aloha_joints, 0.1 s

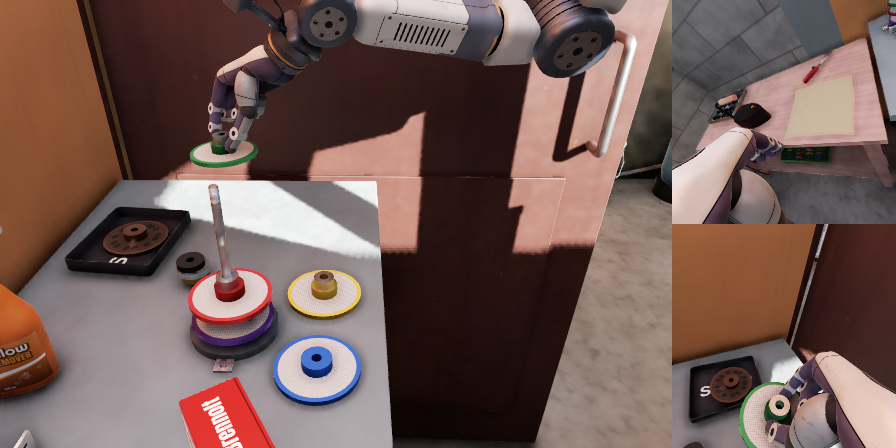R joints -9 24 26 100 1 -64 75, 449 -575 152, 42 6 -91, 15 -99 1, 14, tips 17 27 124, 15 68 125, 7 44 65, -10 41 57, -22 41 52. L joints 3 24 -16 125 10 -85 26, 465 207 216, 0 0 -100, -100 0 0, 96, tips 15 12 123, 21 -106 124, 4 -106 125, -13 -107 122, -28 -104 102. Torso joints 894. Base. Camera 663 61 410, -45 -73 -52, -85 53 -1
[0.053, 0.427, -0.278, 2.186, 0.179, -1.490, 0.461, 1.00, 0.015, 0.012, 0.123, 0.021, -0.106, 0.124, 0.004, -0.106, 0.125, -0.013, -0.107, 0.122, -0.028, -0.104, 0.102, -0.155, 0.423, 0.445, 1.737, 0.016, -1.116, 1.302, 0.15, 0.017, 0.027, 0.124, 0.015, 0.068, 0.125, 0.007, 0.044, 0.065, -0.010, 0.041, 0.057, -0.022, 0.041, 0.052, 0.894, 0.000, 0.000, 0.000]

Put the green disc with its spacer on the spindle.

[0.052, 0.427, -0.278, 2.186, 0.178, -1.490, 0.461, 1.00, 0.015, 0.012, 0.123, 0.021, -0.106, 0.124, 0.004, -0.106, 0.125, -0.013, -0.107, 0.122, -0.028, -0.104, 0.102, -0.154, 0.464, 0.411, 1.870, 0.106, -1.217, 1.230, 0.00, 0.017, 0.041, 0.120, 0.017, 0.052, 0.121, 0.007, 0.045, 0.063, -0.010, 0.042, 0.057, -0.021, 0.041, 0.052, 0.894, 0.000, 0.000, 0.000]
